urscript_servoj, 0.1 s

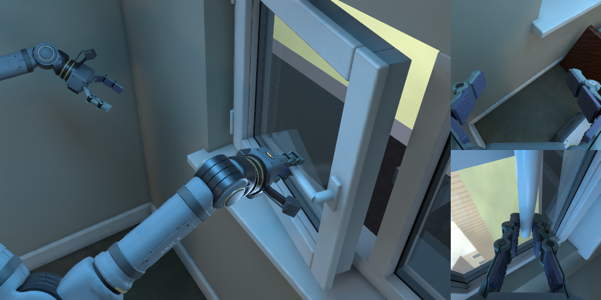R joints 23 40 92 57 -54 -93, 690 -363 1146, 85 25 -46, -49 11 -86, 16. L joints -1 40 95 81 -51 135, 564 286 967, 62 -54 -57, -60 -79 11, 106. Torso joints 813. Camera 233 -857 1749, 40 65 -65, 85 -53 0
servoj([0.4071, 0.7005, 1.6056, 1.0000, -0.9370, -1.6193]) # right
rq_move(217) # right
servoj([-0.0246, 0.7026, 1.6589, 1.4129, -0.8955, 2.3615]) # left
rq_move(0) # left
set_torso([0.813])

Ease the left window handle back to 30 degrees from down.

servoj([0.3892, 0.6834, 1.6444, 0.8909, -0.9785, -1.6360]) # right
rq_move(255) # right
servoj([-0.0244, 0.7017, 1.6576, 1.4121, -0.8953, 2.3609]) # left
